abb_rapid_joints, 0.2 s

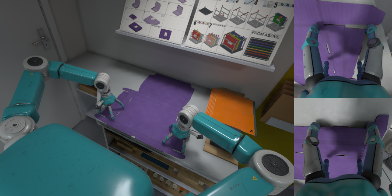R joints 91 65 -78 114 93 -76 -67, 459 -202 19, 8 9 -99, -71 70 0, 126, tips 0 -73 123, 74 0 123, 0 72 123, -72 0 123. L joints 99 67 -89 114 97 -70 21, 459 213 18, 7 -8 -99, -70 71 -11, 126, tips 0 72 123, 73 0 123, 0 -73 123, -73 0 123. Torso joints 271. Base. Camera -9 -230 678, 68 31 -67, 46 -89 6
T_ROB_R: MoveAbsJ [91.1,64.8,-78.5,113.9,93.3,-76.0,-66.8], vmax, fine, tool0;
T_ROB_R: g_MoveTo 126.1;
T_ROB_R: Set_thumb [0.0,-72.6,123.2];
T_ROB_R: Set_index [73.5,0.0,122.8];
T_ROB_R: Set_middle [0.0,72.4,123.3];
T_ROB_R: Set_ring [-72.4,0.0,123.3];
T_ROB_L: MoveAbsJ [98.6,66.6,-88.7,113.9,96.8,-70.5,21.3], vmax, fine, tool0;
T_ROB_L: g_MoveTo 126.1;
T_ROB_L: Set_thumb [0.0,72.4,123.2];
T_ROB_L: Set_index [72.8,0.0,123.1];
T_ROB_L: Set_middle [0.0,-72.8,123.1];
T_ROB_L: Set_ring [-72.8,0.0,123.1];
Set_torso [270.8];
Set_base [0.0,0.0,0.0];

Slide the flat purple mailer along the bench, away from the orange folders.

T_ROB_R: MoveAbsJ [91.2,64.6,-78.4,119.1,92.1,-75.6,-61.1], vmax, fine, tool0;
T_ROB_R: Set_index [72.3,0.0,123.3];
T_ROB_R: Set_middle [0.0,72.3,123.3];
T_ROB_L: MoveAbsJ [98.7,70.8,-90.0,119.9,96.0,-69.1,23.1], vmax, fine, tool0;
T_ROB_L: Set_thumb [0.0,72.7,123.1];
Set_torso [272.3];
Set_base [-0.1,0.0,0.0];
